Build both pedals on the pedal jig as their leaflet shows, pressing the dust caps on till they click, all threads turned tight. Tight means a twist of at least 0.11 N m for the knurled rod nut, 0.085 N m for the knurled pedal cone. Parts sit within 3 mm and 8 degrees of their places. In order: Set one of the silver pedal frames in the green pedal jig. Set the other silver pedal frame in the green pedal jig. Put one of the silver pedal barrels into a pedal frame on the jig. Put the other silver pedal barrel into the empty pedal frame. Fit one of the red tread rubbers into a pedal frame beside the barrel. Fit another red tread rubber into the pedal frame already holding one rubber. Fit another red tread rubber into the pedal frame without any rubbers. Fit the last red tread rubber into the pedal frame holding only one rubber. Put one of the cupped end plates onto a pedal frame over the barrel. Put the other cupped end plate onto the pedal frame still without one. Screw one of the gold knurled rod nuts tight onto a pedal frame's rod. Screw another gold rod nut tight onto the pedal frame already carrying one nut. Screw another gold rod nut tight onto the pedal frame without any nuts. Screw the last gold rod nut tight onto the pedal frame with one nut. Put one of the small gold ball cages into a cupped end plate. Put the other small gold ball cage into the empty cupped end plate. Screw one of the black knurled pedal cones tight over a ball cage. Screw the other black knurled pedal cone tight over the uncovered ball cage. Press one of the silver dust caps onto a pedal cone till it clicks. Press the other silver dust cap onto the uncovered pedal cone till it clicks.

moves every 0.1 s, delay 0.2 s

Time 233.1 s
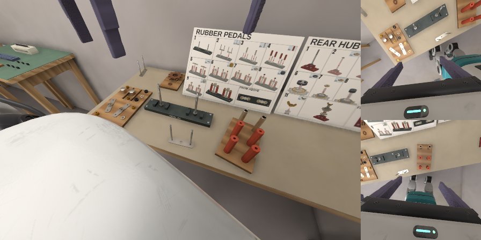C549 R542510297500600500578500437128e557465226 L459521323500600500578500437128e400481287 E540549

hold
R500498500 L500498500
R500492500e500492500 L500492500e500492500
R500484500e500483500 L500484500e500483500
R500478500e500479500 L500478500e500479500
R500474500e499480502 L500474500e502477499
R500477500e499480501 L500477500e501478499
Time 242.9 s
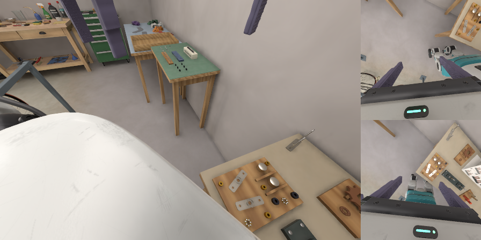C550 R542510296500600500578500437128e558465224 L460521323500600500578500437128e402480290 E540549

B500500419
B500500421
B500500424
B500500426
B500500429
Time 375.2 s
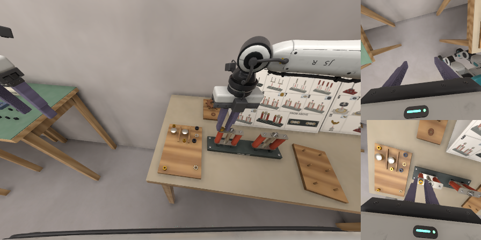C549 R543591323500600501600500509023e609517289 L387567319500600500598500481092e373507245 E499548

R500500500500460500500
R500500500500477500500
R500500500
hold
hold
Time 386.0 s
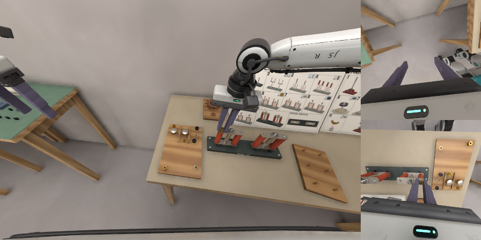C549 R543592323500600500411500545016e606506287 L387568319500600500598500481092e373507245 E499548

R500501500500556500500
R500500500500555500500
R500500500500549500500
R500500500500540500500e495490498
R500500500500523500500
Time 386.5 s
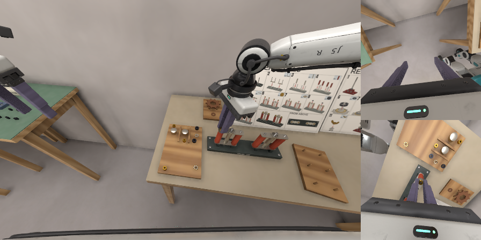C549 R543592323500600500495500600015e604501286 L387567319500600500598500481092e373507245 E499548

R500500500500508500500
hold
hold
R500500500500500500513
hold
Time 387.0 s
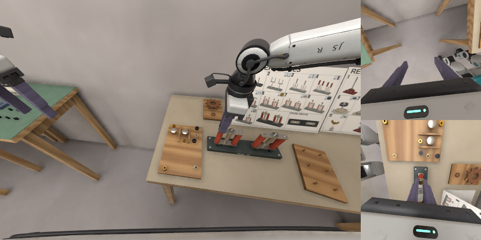C549 R543592323500600500524500597014e603499286 L387567319500600500598500481092e373507245 E499548

hold
hold
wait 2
R500498500
R499487500500499500500
R497476499500494500500
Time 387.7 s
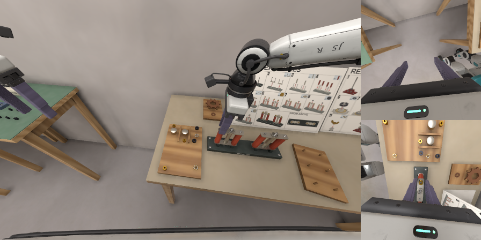C549 R543592323500600500524500597027e603499286 L387567319500600500598500481092e373507245 E499548

R490474494500480500500
R481478490500466500500
R472488486500456500500
R466498483500450499500
R464505482500447499500
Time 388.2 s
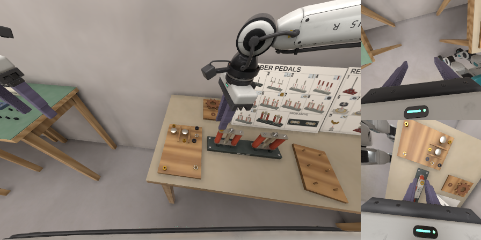C549 R537580320499600501486499599027e602496284 L387567319500600500598500481092e373507245 E499548

R464509482499447500500e477506516
R466512483499447500500e477507515
R468514484500447500500
R468515484500448501500
R469516484499448501500
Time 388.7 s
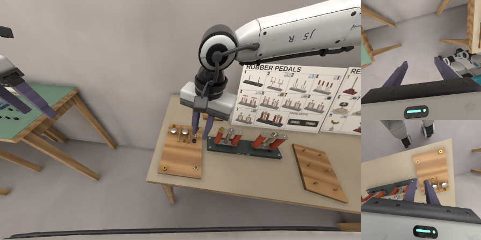C549 R516585309501600500405501530027e587500295 L387567319500600500598500481092e373507245 E499548

R469518485500447500500
R469520485500447500500
R468521484500448501500e469516510
R468523485500449501500e468516508
R472524486500453500500
